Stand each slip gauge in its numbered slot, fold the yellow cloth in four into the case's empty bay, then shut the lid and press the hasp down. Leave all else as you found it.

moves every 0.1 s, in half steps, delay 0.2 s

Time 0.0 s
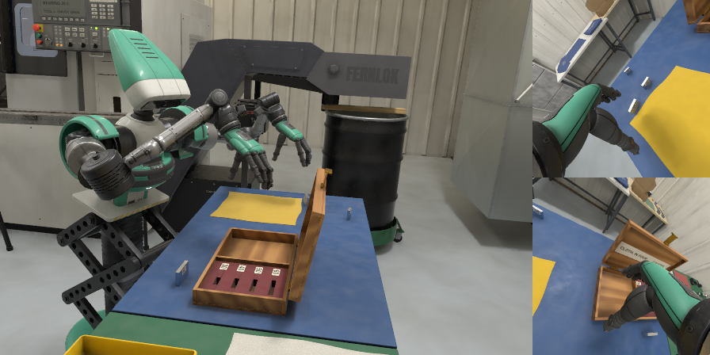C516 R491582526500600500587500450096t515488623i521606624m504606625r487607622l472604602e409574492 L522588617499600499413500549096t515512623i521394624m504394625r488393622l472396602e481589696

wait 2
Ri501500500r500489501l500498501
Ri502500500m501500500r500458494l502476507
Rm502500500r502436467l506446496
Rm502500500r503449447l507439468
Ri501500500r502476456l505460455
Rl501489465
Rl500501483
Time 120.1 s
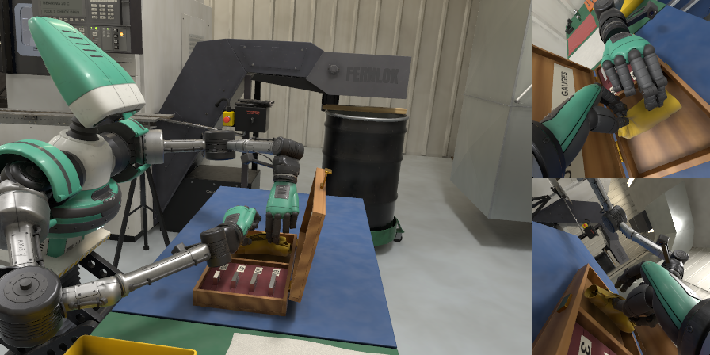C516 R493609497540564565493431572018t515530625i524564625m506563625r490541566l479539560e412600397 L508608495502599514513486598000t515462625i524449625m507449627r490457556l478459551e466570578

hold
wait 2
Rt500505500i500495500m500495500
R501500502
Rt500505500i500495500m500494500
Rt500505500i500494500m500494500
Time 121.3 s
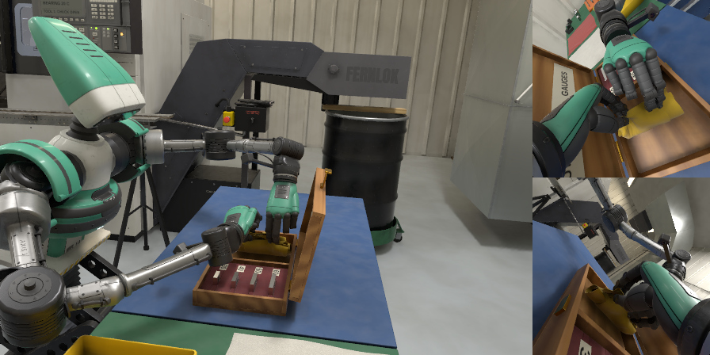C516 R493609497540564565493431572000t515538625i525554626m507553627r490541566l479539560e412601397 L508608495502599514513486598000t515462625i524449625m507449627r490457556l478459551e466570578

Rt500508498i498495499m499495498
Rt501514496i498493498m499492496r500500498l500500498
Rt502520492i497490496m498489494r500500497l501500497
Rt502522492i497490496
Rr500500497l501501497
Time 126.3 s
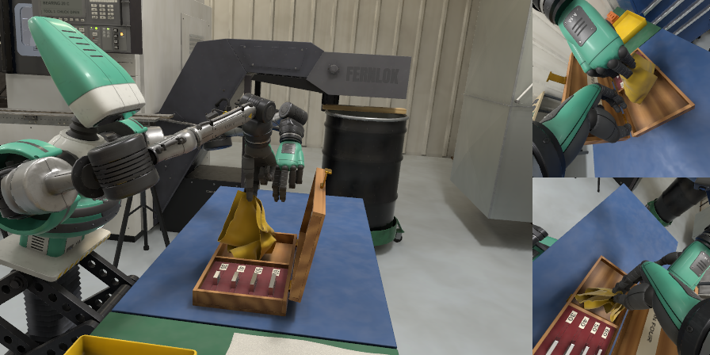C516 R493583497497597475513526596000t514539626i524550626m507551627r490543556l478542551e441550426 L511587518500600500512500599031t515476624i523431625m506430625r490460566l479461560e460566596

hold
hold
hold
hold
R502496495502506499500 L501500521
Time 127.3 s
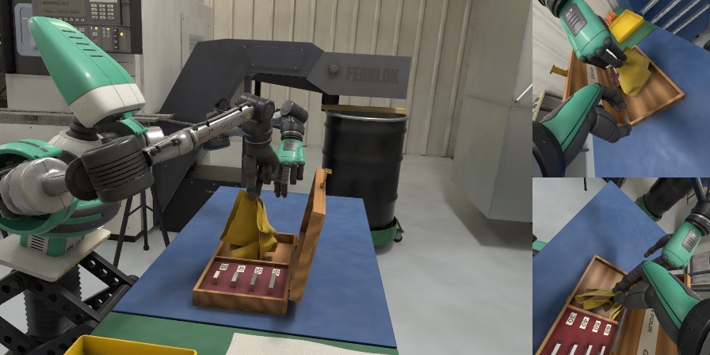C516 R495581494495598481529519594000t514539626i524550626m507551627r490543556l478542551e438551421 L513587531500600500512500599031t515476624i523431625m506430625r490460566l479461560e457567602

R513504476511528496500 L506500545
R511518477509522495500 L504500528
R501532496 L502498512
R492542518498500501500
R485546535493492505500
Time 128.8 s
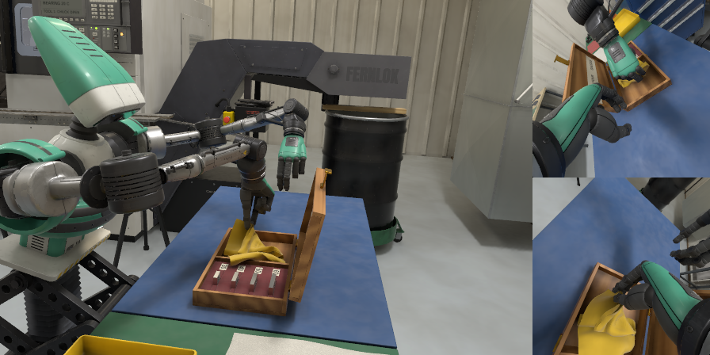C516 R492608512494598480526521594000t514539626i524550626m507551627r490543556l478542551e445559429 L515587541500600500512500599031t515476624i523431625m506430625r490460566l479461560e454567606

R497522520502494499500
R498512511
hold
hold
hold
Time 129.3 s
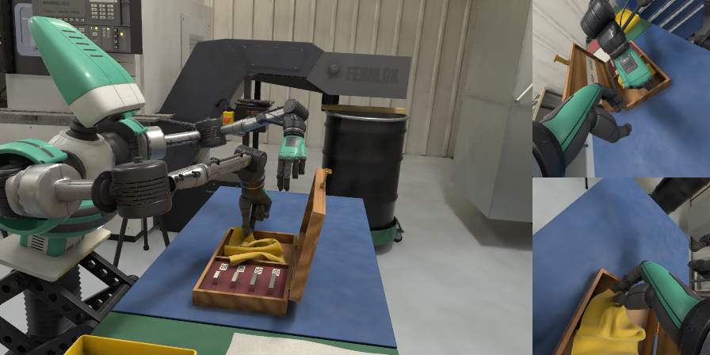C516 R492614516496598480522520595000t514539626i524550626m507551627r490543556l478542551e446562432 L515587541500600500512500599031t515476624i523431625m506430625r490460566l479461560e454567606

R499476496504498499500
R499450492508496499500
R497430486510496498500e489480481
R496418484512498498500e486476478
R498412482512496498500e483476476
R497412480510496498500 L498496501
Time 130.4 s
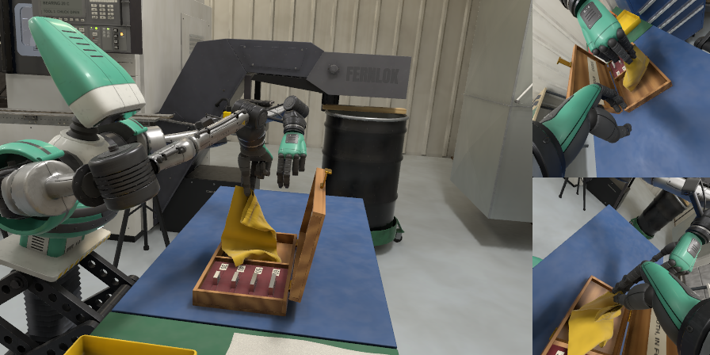C516 R491579509499600495516505599000t514539626i524550626m507551627r490543556l478542551e440552424 L515582540500600500512500599031t515476624i523431625m506430625r490460566l479461560e455565604

R496418476504496499500 L498454490
R499430479504498499500 L500468494
R500442483 L501476496
R498460488503498501500 L499488498
R497476492
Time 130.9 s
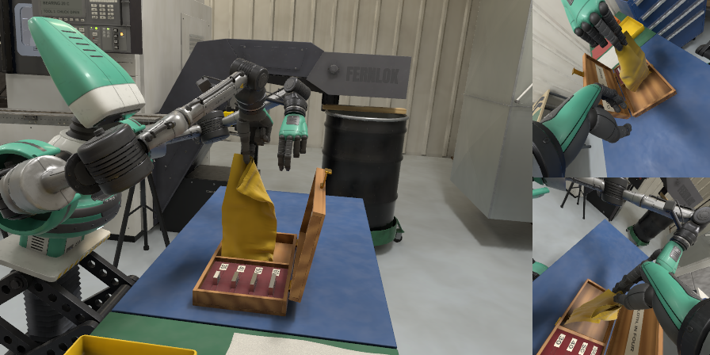C516 R490557502500600499514501599000t514539626i524550626m507551627r490543556l478542551e438545425 L514570538500600500512500599031t515476624i523431625m506430625r490460566l479461560e457559600

R499490498
R500496500
hold
hold
hold
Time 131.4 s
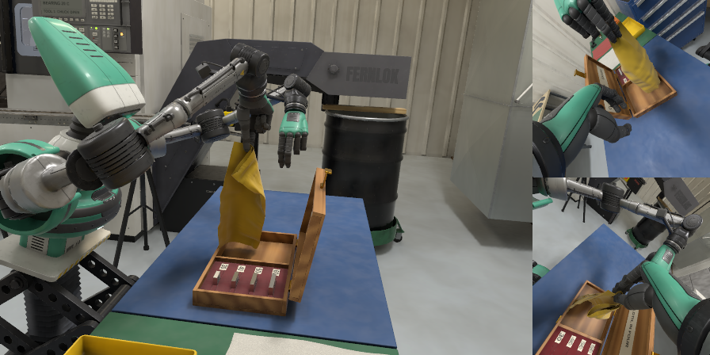C516 R490553501500600500513500599000t514539626i524550626m507551627r490543556l478542551e438545425 L514569538500600500512500599031t515476624i523431625m506430625r490460566l479461560e457559599

hold
hold
R498502501
hold
hold
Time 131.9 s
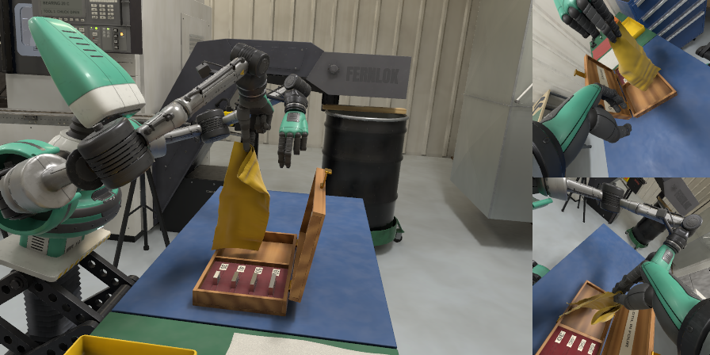C516 R490553501500600500513500599000t514539626i524550626m507551627r490543556l478542551e438545425 L514569538500600500512500599031t515476624i523431625m506430625r490460566l479461560e457559599

R499498498
hold
hold
hold
hold
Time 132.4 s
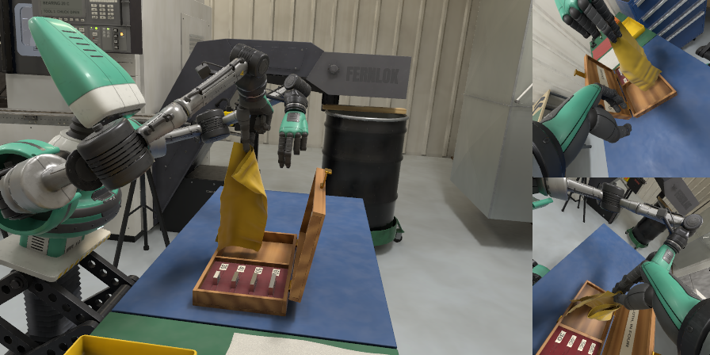C516 R490553501500600500513500599000t514539626i524550626m507551627r490543556l478542551e438545425 L514569538500600500512500599031t515476624i523431625m506430625r490460566l479461560e457559599

hold
hold
hold
hold
hold
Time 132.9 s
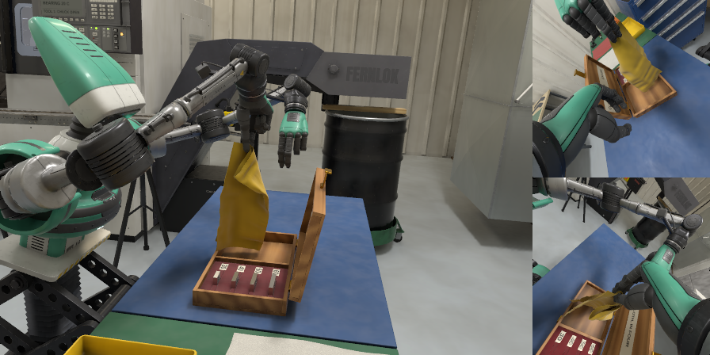C516 R490553501500600500513500599000t514539626i524550626m507551627r490543556l478542551e438545425 L514569538500600500512500599031t515476624i523431625m506430625r490460566l479461560e457559599

hold
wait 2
R505482485500506500500
R512466468500510500500
R518458451499512498500e485478495
R521460441499514498500
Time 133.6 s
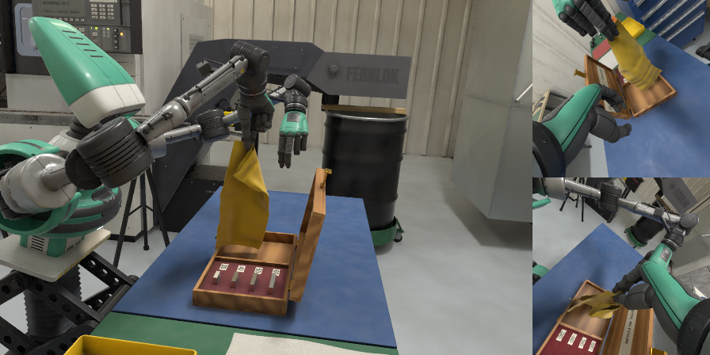C516 R491549498500600500517500599000t514539626i524550626m507551627r490543556l478542551e437543425 L514569538500600500512500599031t515476624i523431625m506430625r490460566l479461560e457559599

R520470438500514500500
R520484438500514500500
R519494436500512500500
R517498436498510501500
R517500441498512501500
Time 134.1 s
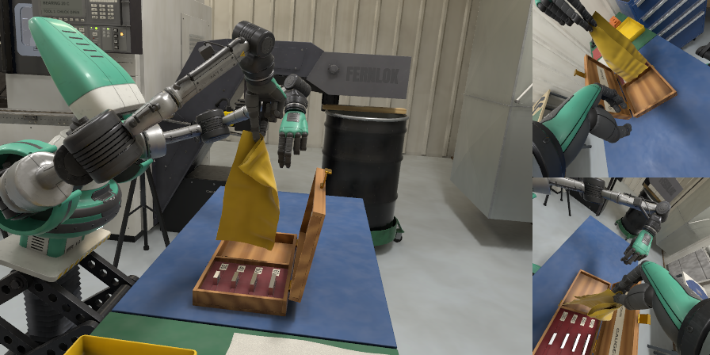C516 R497543481500600501529499596000t514539626i524550626m507551627r490543556l478542551e434542421 L514569538500600500512500599031t515476624i523431625m506430625r490460566l479461560e457559599

R516502445500512500500e488496483
R512506457e490502484
R507510472499504498500e498506488
R505516483e498508488
R503522490e498508488 L500500500
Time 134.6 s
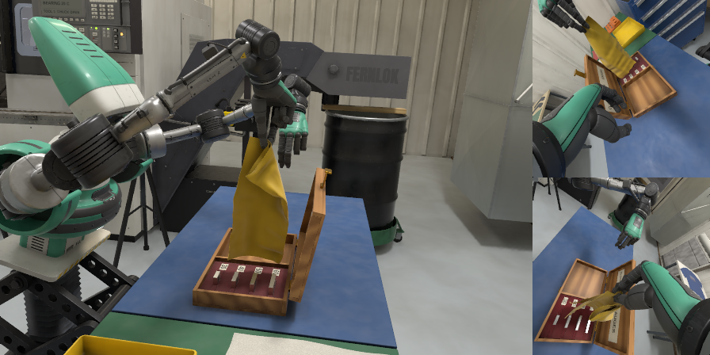C516 R500545468500600501537499593000t514539626i524550626m507551627r490543556l478542551e431543417 L514569538500600500512500599031t515476624i523431625m506430625r490460566l479461560e457559599

R501524496
R500526500
R498526505
R498524511
R497526520498498501500
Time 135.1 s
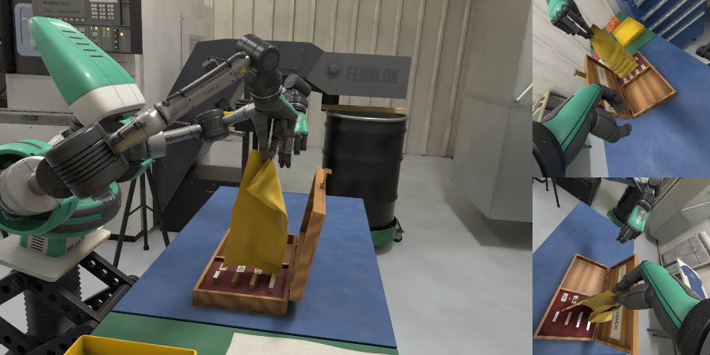C516 R501552467500600500537500593000t514539626i524550626m507551627r490543556l478542551e431546413 L514569538500600500512500599031t515476624i523431625m506430625r490460566l479461560e457559599

R494530532494494502500
R494540547494494502500
R491548558494494502500
R490552561492494503500e514506514
R490552561492494503500e515502518
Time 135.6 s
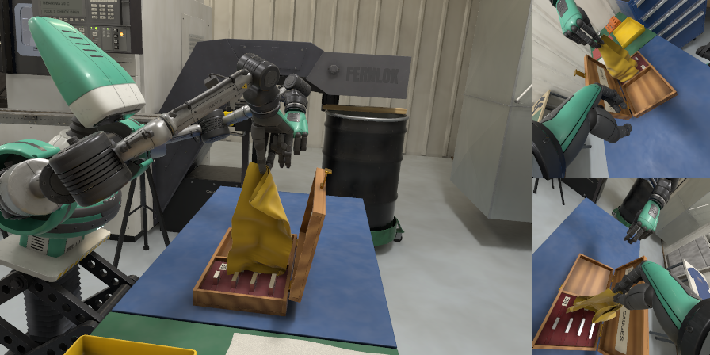C516 R500562477499600496533504594000t514539626i524550626m507551627r490543556l478542551e433549414 L514569538500600500512500599031t515476624i523431625m506430625r490460566l479461560e457559599

R490552561494494502500
R490554561494492502500
R492552560494492502500
R492552560494494502500
R491550558494494502500
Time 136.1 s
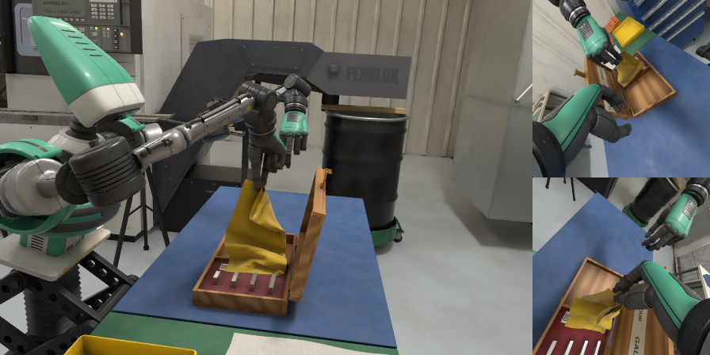C516 R497575492497599490527511596000t514539626i524550626m507551627r490543556l478542551e437551419 L514569538500600500512500599031t515476624i523431625m506430625r490460566l479461560e457559599

R494550553496494499500e516506526
R495550551497496499500
R495548551498496501500
R495548551498494501500
R495550551498494501500
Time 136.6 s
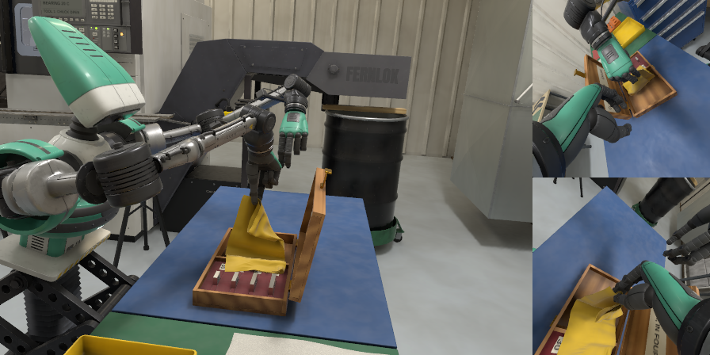C516 R496590508496599485522516596000t514539626i524550626m507551627r490543556l478542551e443555428 L514569538500600500512500599031t515476624i523431625m506430625r490460566l479461560e457559599

R495550551498494501500
R495550551497494499500e515512537
R495550551497494499500e514510540
R497548550498496501500
R495544546498496501500
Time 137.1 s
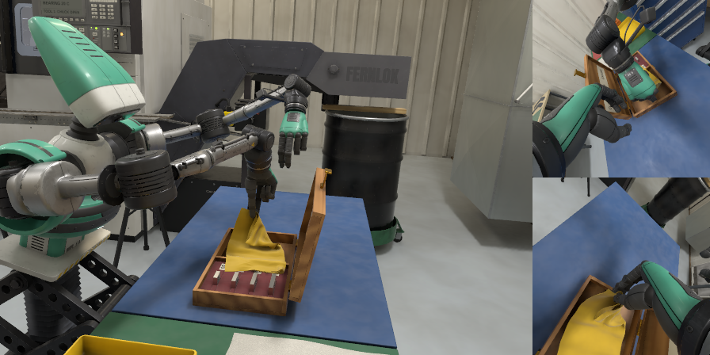C516 R495604522497598482516519597000t514539626i524550626m507551627r490543556l478542551e448559439 L514570538500600500512500599031t515476624i523431625m506430625r490460566l479461560e457559599

R495538540497496499500
R498526529
R499516515500498500500
R498506507
hold
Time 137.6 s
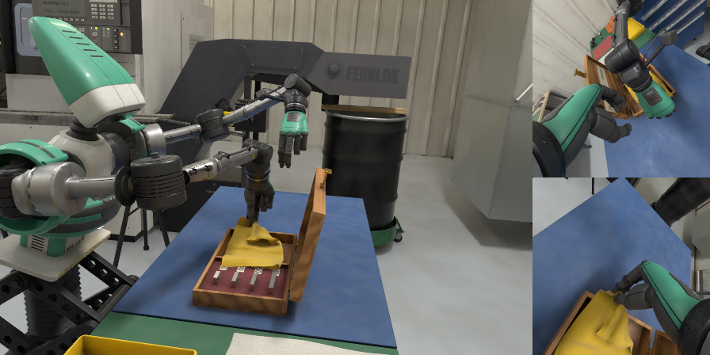C516 R494613531497598480513521597000t514539626i524550626m507551627r490543556l478542551e450563447 L514569538500600500512500599031t515476624i523431625m506430625r490460566l479461560e457559599

hold
R499500498
hold
Rt502520492 Lt500503500i500496500m500497500
R500498500t502510496i499500500m499498497r500499502l500499501 Lt500509500i500491500m500491500
R498496501t501491499i500514502m500516499r500498506l500499503 Lt500509500i500491500
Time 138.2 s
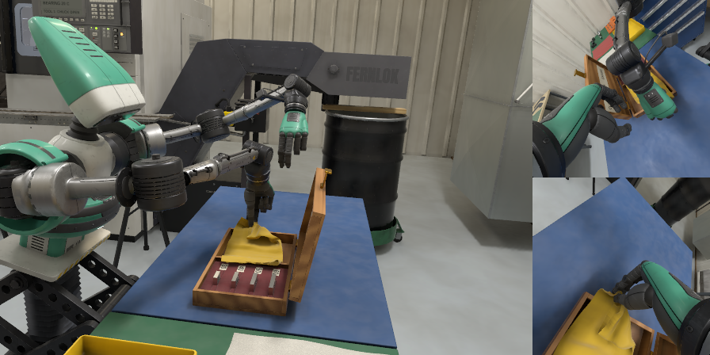C516 R494614531497598480513520597000t514539626i524550626m507551627r490543556l478542551e450563447 L514569538500600500512500599032t515477624i523430625m506430625r490460566l479461560e457559599

Rt501477499i501525501m499525499l501497506 Lm500494500
R500498500t500473499i500525499m499522499l501498507
Rt500482500i499515499m499515500r500500502
R500496500i499508499m500507500r500500502 L499502498
R498480501r500500502 L497516486
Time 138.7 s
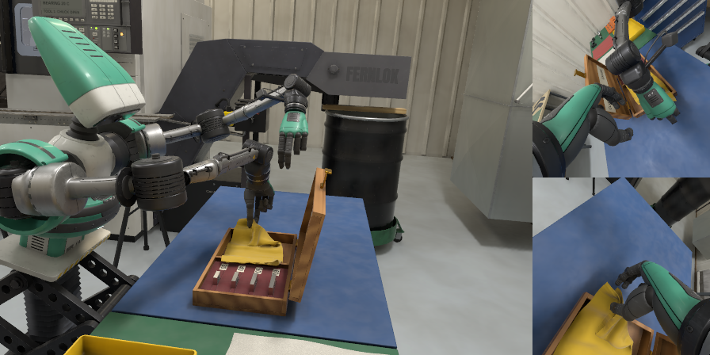C516 R494613531497598480513520597046t515516624i524576626m506576625r490541562l479539558e450563447 L514569538500600500512500599049t515485624i523421625m506421625r490460566l479461560e457559599

R499462498r500500502l500500501 L495534470
R498452488r500500502e496474495 L493552451
R496450476e491472480 L492566437e508522493
R492466454508500499500 L491572427
R488484432516500498500r500499501 L489570421
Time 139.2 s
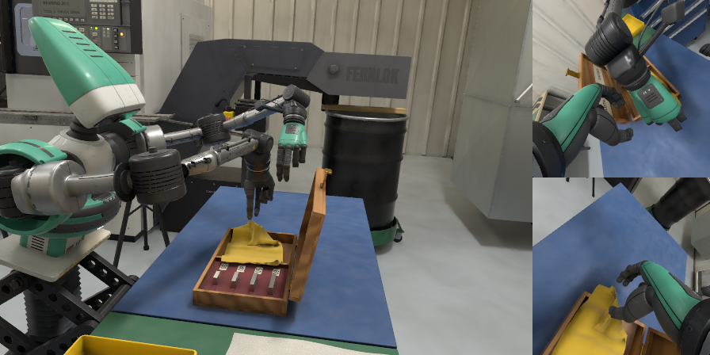C516 R494604529497598480513520597051t515514625i524579626m506580626r490541565l478539560e449558445 L513581528500600500512500599049t515485624i523421625m506421625r490460566l479461560e459564598

R486498414518500498500 L489566417
R484502410518500498500e460522395 L487558417
R485504423516500498500 L487548428
R487504441513500500500 L488538445
R492502460507500502500 L493526462e508504480
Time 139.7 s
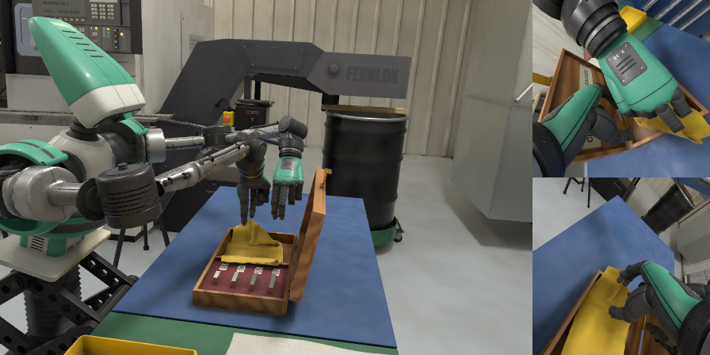C516 R490603508500600496513504599051t515514625i524579626m506580626r490540566l478539560e441563420 L510598506500600501512499599049t515485624i523421625m506421625r490460566l479461560e463570590

R496502476504500501500 L496516478
R498500490 L498506490
R499498496
hold
hold
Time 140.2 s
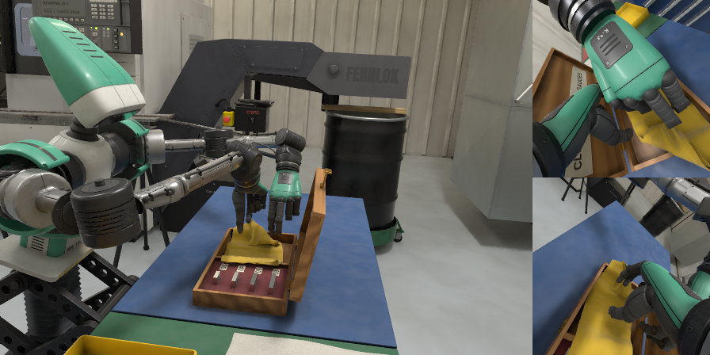C516 R489603502500600500513500599051t515514625i524579626m506580626r490540566l478539560e437566413 L509602500500600500512500599049t515485624i523421625m506421625r490460566l479461560e464571587

R499522503t500503500i500497500m500497500 L502522499t500497500i500503500m500502500
R497546503t500504499m500498499 L503546501500502500500t500496500i500502500m500501500
R497560503t500509499i500495499m500495499r500501498l501501498e499520496 L503562503t501491500i500504500m500503500r500499498l500500498
R497558503t500501500i500498500m500499500r500501500l501500500e499518498 L503564503t500499500i500501500m500501500r500499500l500501500
R497548503i500501500e500516500 L503550508
R497534503500500500500i500502500r500500501l500500501 L501534515r500500501l501500501
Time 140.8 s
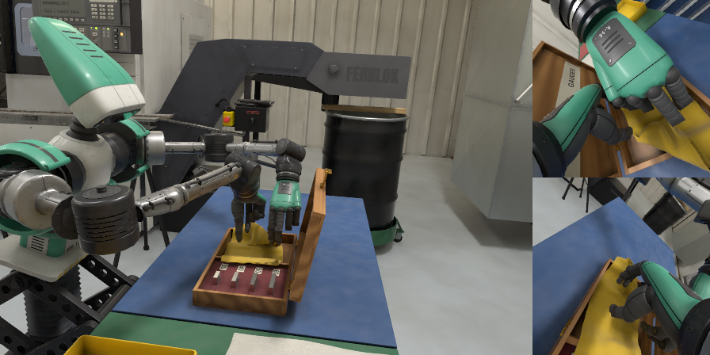C516 R489613503500600500513500599041t515520624i524575625m506576625r490540565l479539559e437570413 L510612501500600500513500599041t515480624i523424625m506423625r490460565l478461559e463577588

R498524501 L502524510
R498520501 L499520504t500501500
R500512500 L500514500500502500500
R500510500499500503500
L500514500501500502500
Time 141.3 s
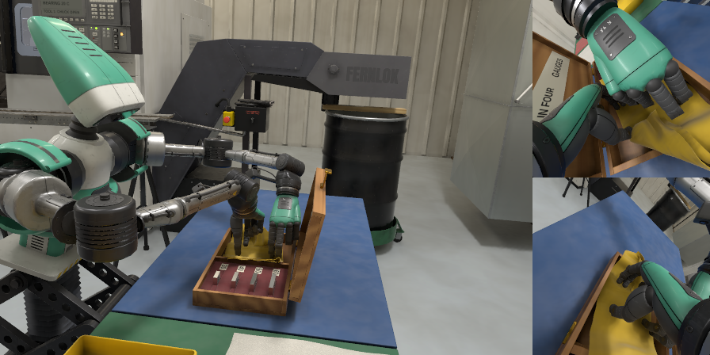C516 R488620503501600500513500599044t515517624i524576625m506576625r490541566l479539560e437573413 L511619503501600500513500599044t515482624i523424625m506423625r490459566l479461560e463579589

Rt500501500 Lm501500501
Lt500500501i501499501
Rt500504500i500498500m500498500 L501512502t500498501i501502501m500502501
R501508497t500505500i500496500m500496500 L501510502t500495500i501504500m500505500
R501506497 L501508502t500495500i500506500
Rt500505500i500496500m500496500 L501506502t500494500i500507500m500506500
R500506500t500505500i500495500m500496500 Lm500505500
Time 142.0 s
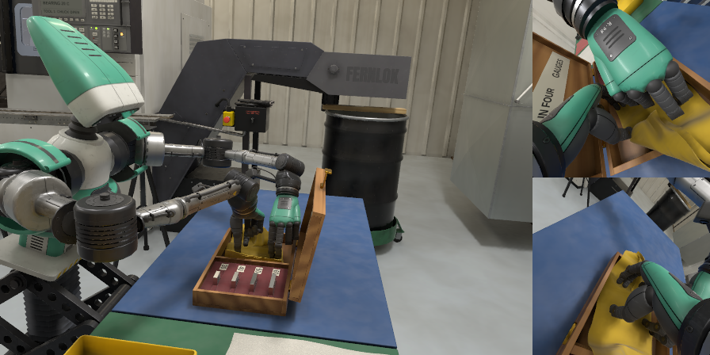C516 R488620503500600500513500599042t515518624i524574625m506574625r490541566l479539560e437573413 L511619503500600500513500599041t515482625i524426626m506426626r490459566l479461560e463579589

Rt500505500m500496500 Lt500494500i500507500m500505500
Rt500506500i500495500m500496500 Lt500494499i500508499m500506499
Rt500506500i500495500m500496500 Lt500493499i500508499m500505500
Rt500507499i500495500m500496500 Lt500493499i500508499m500505500
Rt500508499i500495500m500496500 Li500507500m500504501
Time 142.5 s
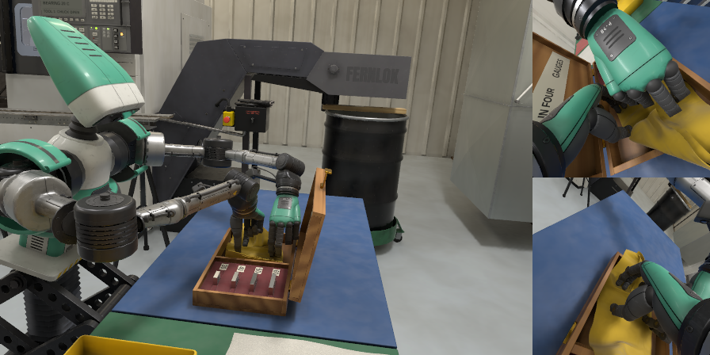C516 R488620503500600500513500599035t515519625i524569625m506569625r490541566l479539560e437573413 L511619503500600499513500599030t515478625i524433626m506435625r490459566l479461560e463579589

Ri500494500m500496500 Lt500494500i499506500m500505500
Rt501505500i500494500m500496500 Lt500494500i499507500m500506500
Rt500504500i500493499m500495500 Lt500494500i499508499m500506499
R501506497t500504500i500492499m500495500 Lt500493500i500508499m500506500
Rt500505500m500495500 Lt500493499i500508499m500506499
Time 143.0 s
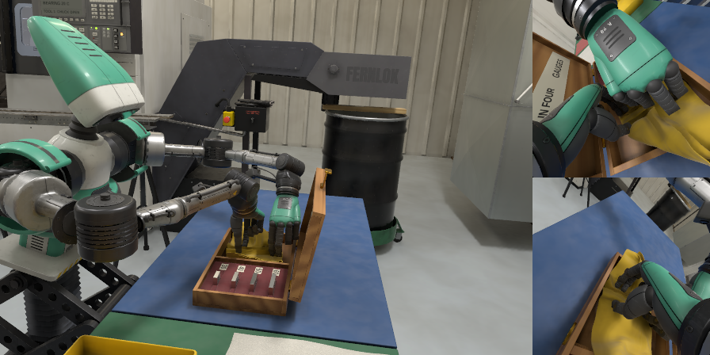C516 R488620504500600500513500599022t515527624i524564626m506564625r490541566l479539560e437573413 L511619503500600499513501599018t515474625i524441626m507441626r490459566l479461560e463579589

Rt500505500i500495500m500495500 Lt500497499i500506499m500506499
Rt500506500i500495500m500495500 Li500506499m500506499
R500498500t500507500i500495500m500495500 L502500499i500505499m499506500
R500490500t500507500i500494500m500495500 L500490500t500494499i499501500m499502499
R500472500t500508500i500494500m500494500 L501474502t500488497i498503498m499504497r500500499l500500499
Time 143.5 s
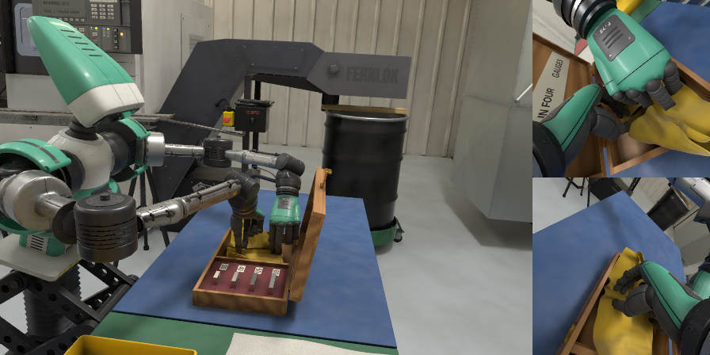C516 R488620503500600500513500599011t515530625i524555626m506557626r490541566l479539560e437573413 L511619503500600500513500599009t516472625i524450625m507447626r490459566l479461560e463579589

R500456500t500507500i500494499m500495500 L500456500t501483496i498506498m499506496r500500497l500500497
R498448501t500507499m500494499 L499446498t501484496i499505498m500507497
R498448501t500508499 L500448500i499504498m500505498r500500497l501500497e501472497
R500460500e501478502 L500458500t501489496i498506497m500504498r500500497l501499498
R502472499t500507499 L500472500t501489496m499505498l501499498
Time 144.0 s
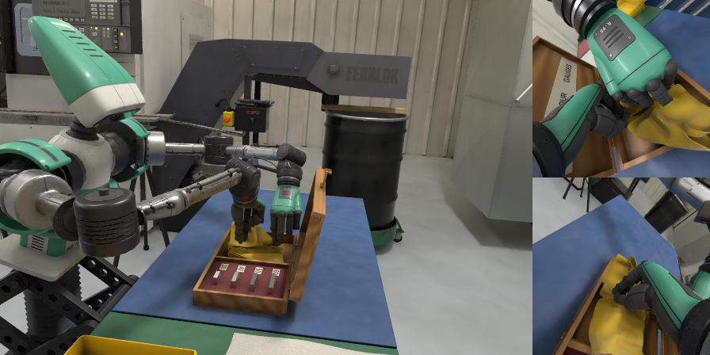C516 R488610503500600500513500599000t515540625i525548625m506550626r490541566l479539560e437569413 L511609503500600500513500599000t515461623i524453625m506453623r490459563l479461557e463574588

R502486499t500502499i499502500m500501499 L500486500t501489496i498504498m499504498r500500497l500500498
Ll500500498
R498500501 Lt501492497i498503498m500502499r500499497l500500498
Rt501504499i500501500m500499500 Lt500501500i499500500m501498501r500499497l500499498
Rt501505498i500501500m500498499r500500499l500500499 Lr500499498
